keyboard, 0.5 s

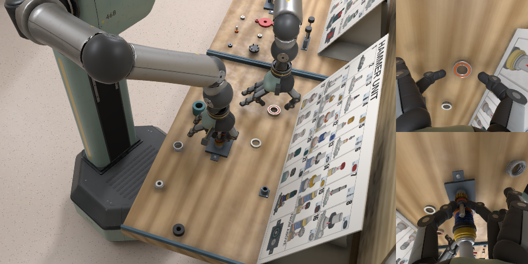R 58 1087 853, 5 98 19, -93 -2 37, 16, tips 0 -18 145, 23 84 142, 0 15 146, -23 84 142. L 240 1114 1000, 0 100 -1, 98 -1 -22, 60, tips 0 40 137, 23 -103 129, 0 -38 138, -23 -101 130. Camera 1945, 0 78 62, 100 0 0

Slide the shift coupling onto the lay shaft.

R> a7 r5 s15 q3 z3 thumb 0 -5 1 middle 0 8 2
